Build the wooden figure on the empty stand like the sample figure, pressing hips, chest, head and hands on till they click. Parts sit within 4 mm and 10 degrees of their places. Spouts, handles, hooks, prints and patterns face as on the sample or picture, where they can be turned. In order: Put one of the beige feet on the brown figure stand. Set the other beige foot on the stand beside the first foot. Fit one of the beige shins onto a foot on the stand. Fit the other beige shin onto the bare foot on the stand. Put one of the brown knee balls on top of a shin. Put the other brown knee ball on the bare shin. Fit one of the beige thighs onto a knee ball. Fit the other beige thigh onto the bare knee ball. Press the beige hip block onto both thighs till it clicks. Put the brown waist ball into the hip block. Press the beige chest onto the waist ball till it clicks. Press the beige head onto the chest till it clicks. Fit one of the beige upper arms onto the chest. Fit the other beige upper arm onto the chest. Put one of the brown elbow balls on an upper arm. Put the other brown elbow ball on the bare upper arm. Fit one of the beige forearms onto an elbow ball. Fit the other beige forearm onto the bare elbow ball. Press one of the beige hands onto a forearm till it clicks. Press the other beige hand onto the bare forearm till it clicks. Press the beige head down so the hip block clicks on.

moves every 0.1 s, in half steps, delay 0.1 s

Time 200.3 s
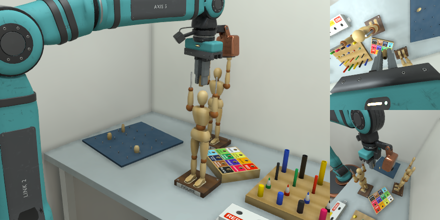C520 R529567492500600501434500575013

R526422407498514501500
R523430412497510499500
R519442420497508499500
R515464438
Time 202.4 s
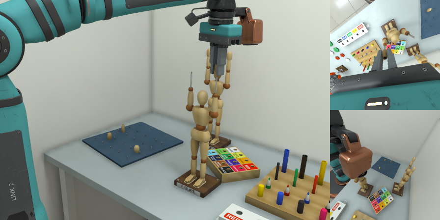C520 R536555468500600500442500581013

R497536499
R497544499
R497542499
R497534499
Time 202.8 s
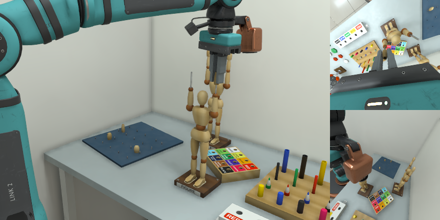C520 R536561468500600500442500581013

R497522499
R497510499
hold
hold
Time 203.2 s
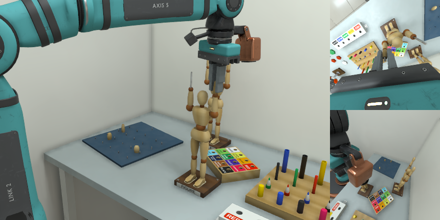C520 R536566468500600500442500581013

R498500501500500500513
hold
hold
hold
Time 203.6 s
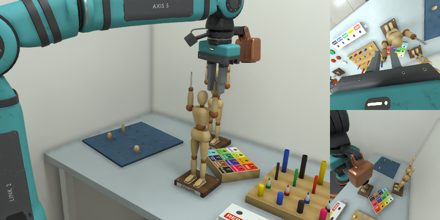C520 R536567468500600500442500581026

R497494499
R497480499
R497464499
R497438503
R493422511
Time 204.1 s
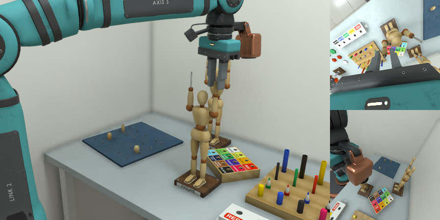C520 R536562468500600500442500581026

R484428533500502500500
R474450555
R464486582500504500500
R457516597500506500500
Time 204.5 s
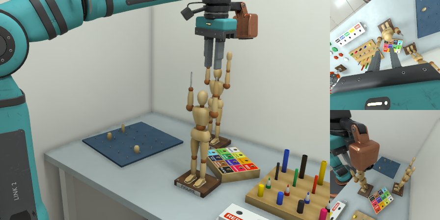C520 R533551475500600500442500582026

R453540605500506500500
R452552603500506500500
R454560600501508502500
R454564596503508501500
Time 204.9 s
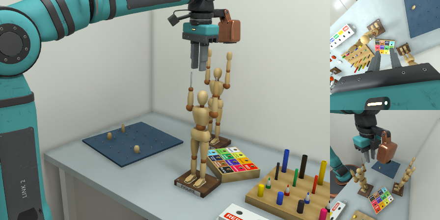C520 R525558495501600499446501584026

R454566594502508499500
R449566591502508499500
R444568591500508500500
R443568589501508502500
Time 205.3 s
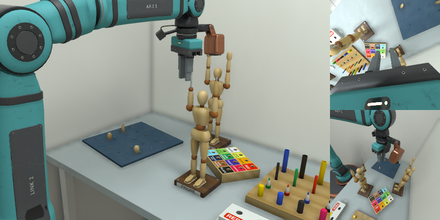C520 R516571513501600500450501587026

R440568584503508501500
R436566581502508499500
R431566578502508499500
R429566577
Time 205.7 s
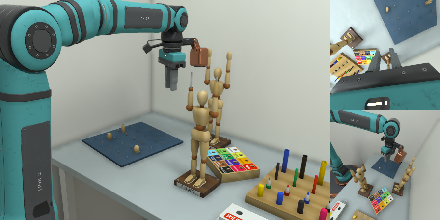C520 R504584529501600499455501589026

R426566574503506501500
R423568571501508502500
R419566565501508502500
R416566562500508500500
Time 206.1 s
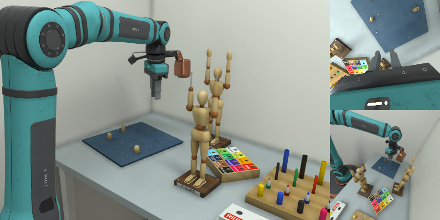C520 R490597544500600500459501591026

R416566562502508499500
R416564562502508499500
R417566560503508501500
R418568557501506502500
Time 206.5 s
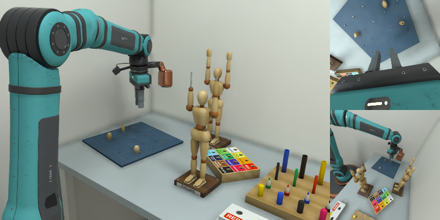C520 R474611556501600500464501593026

R423570553501504502500
R430570549501504502500
R449562536
R469552521
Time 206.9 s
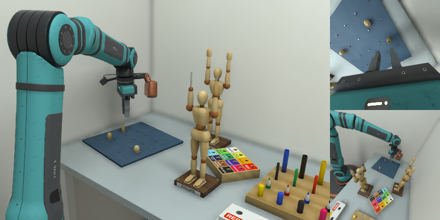C520 R460624567500600500467501594026

R485536507
R496522501
R499508498
R501502497
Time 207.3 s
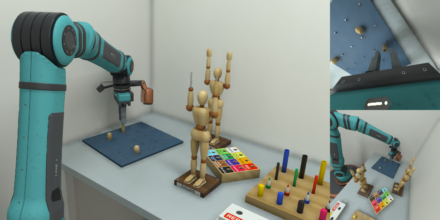C520 R457631569500600500467500594026

hold
hold
R499498498
hold
R501498497
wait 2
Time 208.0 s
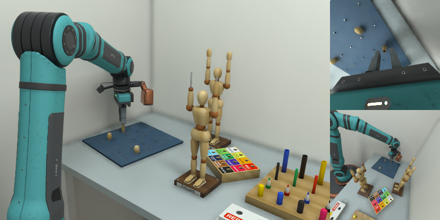C520 R457632569500600500467500594026

hold
R501510496
R503524495
R503538495
R501538497
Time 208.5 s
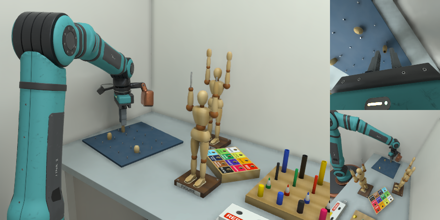C520 R458635568500600500467500594026

R499530498
R499518496
R499508498
R501502497
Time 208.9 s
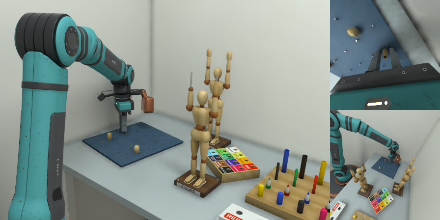C520 R458640568500600500467500594026

hold
hold
hold
R499498498500500500474
hold
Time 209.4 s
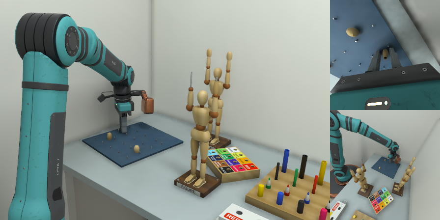C520 R458641568500600500467500594026

hold
hold
R499494498
R499482498
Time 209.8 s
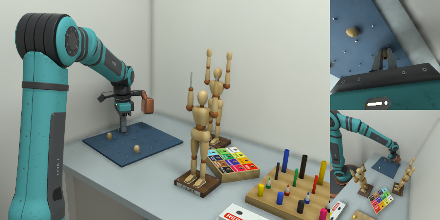C520 R458641568500600500467500594013

R501468497
R505454490
R513446481
R525434462
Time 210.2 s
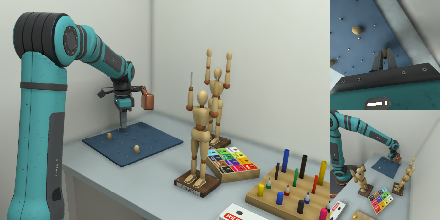C520 R458635568500600500467500594013

R538424445
R547418431
R551416426499498498500
R553418425
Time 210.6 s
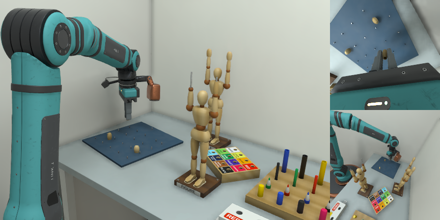C520 R465622557500600500467500594013

R554420423
R554420423
R554420423
R554420423
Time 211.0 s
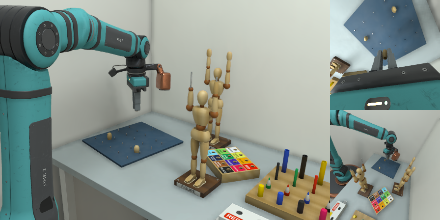C520 R476607543500600500466500594013

R553422421
R553422421500498500500
R553422421
R554422423
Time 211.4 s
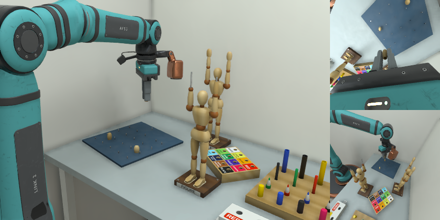C520 R487590527500600500466500594013

R554422423
R554422423
R554422423
R556422422
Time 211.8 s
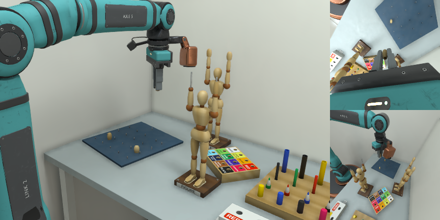C520 R496577514500600501466499594013

R555424420
R553422421499498498500
R553422421
R555426420
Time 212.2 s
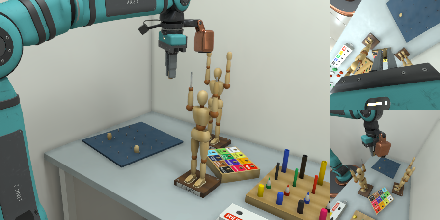C520 R506563499500600501465499594013

R556430422
R550442428
R541458440
R526484459
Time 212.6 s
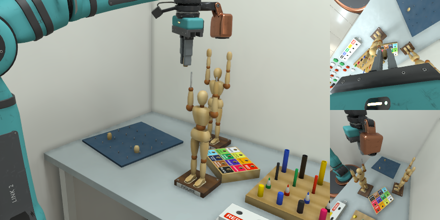C520 R517551485500600501465499594013

R514504478
R504514492
R499514498
R497510499
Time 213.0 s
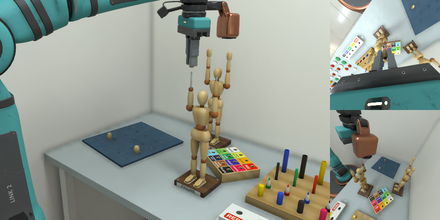C520 R519552481501600500465500594013

hold
R499500498
hold
hold
R497498499
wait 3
R498504501
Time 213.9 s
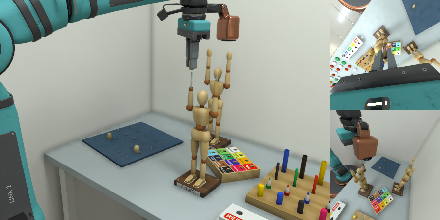C520 R519553481501600500465500594013

R500510500
R500512500
R499514498
R497524499
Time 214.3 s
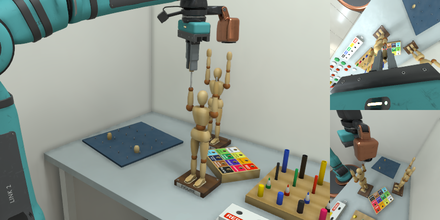C520 R520555481501600500465500594013

R497538499
R497544499
R497544499
R497532499
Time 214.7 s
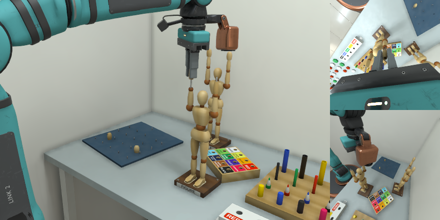C520 R520561481500600500465500594013

R497522499
R499510498
hold
hold
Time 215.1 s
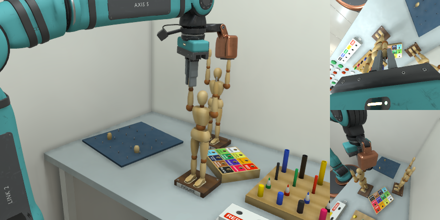C520 R520566481501600500465500594013

hold
R498498501500500500513
hold
hold
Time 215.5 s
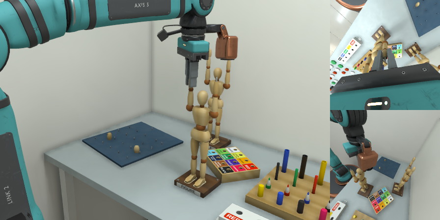C520 R520566481501600500465500594022

hold
R497490499
R497474499
R497452499
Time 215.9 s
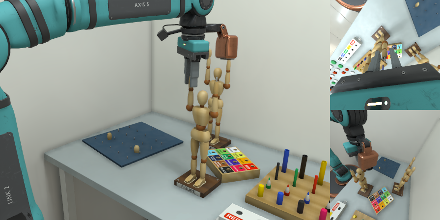C520 R520566481500600500465500594026

R496432499
R484436503
R464456512500498500500
R440490522500494500500
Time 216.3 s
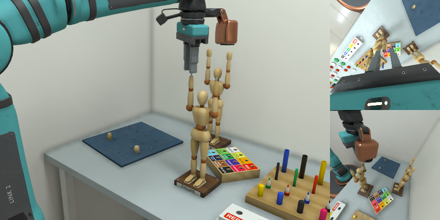C520 R518555482501600500465500594026

R418522532501490502500
R405548538501488502500
R402562540500486500500
R403568539500484500500
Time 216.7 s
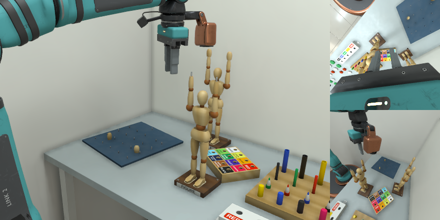C520 R501561489500600500458500591026

R404574541500482500500
R407576544501482502500
R411578549503482501500
R417578555503482501500
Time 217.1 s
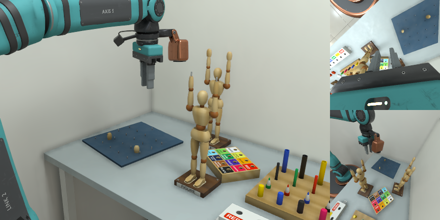C520 R485574497500600499449501586026

R419578559503482501500
R423578566501482502500
R428578569501482502500
R435578575500482500500
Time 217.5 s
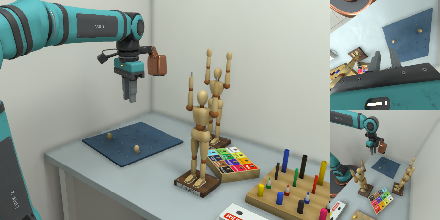C520 R471589509500600500439501579026

R438576578502482499500
R442576583503482501500
R447576586503482501500
R450578589501482502500
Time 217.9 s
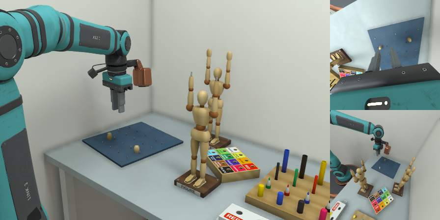C520 R458605526501600500429501570026

R452578588501482502500
R453580586501484502500
R455582581502488499500
R464578567502492499500
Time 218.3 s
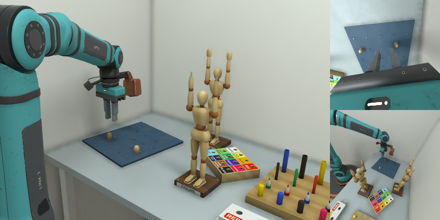C520 R450619540500600499422501563026

R476566546
R487550523503498501500
R496532508
R500518500
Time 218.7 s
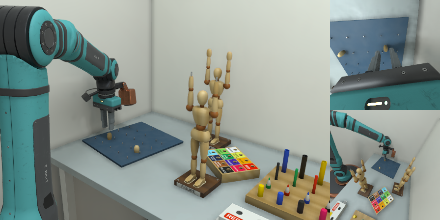C520 R446631549500600500420500561026

hold
R500502500
hold
hold
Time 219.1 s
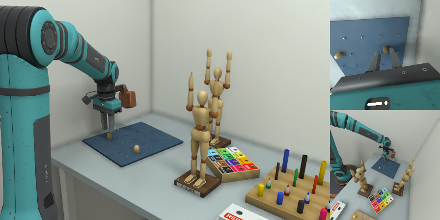C520 R446633549500600500420500561026

hold
hold
hold
R501496497
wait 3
R501510496
R503522495
R503534495
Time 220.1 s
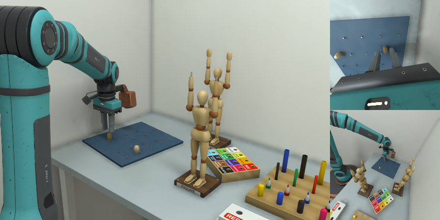C520 R446633549500600500420500561026

R501534497
R499526496
R499514498500500500500
R499506498
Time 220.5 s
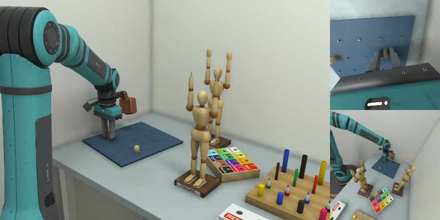C520 R446640549500600500420500561026

hold
hold
hold
R501498497500500500474
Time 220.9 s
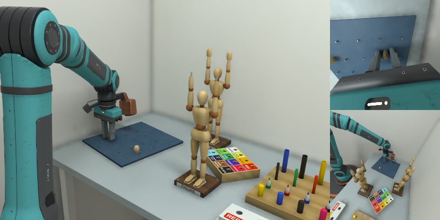C520 R446641549500600500420500561026

hold
hold
hold
R499494498
R499482498
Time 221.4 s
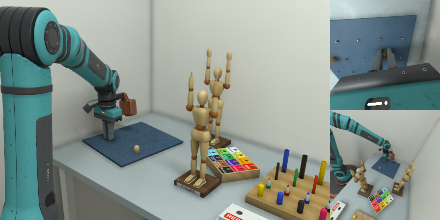C520 R446641549500600500420500561013

R501468496
R506454492
R516446484500502500500
R532434470500510500500
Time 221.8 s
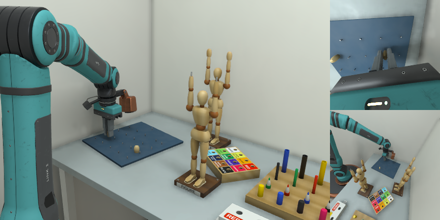C520 R446637548500600500420500561013

R547424457500520500500
R554418448500530500500
R557420445500536500500
R557424445500540500500
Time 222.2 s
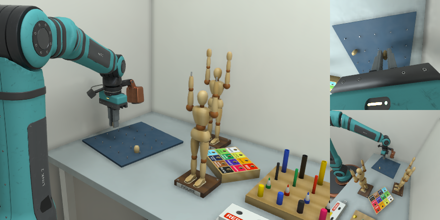C520 R454623541500600500428500569013

R556428447499542498500
R556430447499542498500
R556430447499542498500
R556430447500542500500
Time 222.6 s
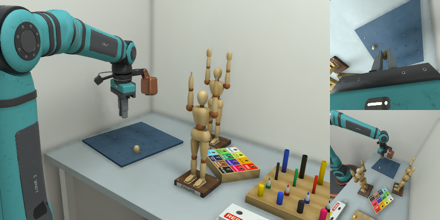C520 R465610532500600501449500586013

R556430447500542500500
R556430447498540501500
R556430447497540499500
R555432445497542499500
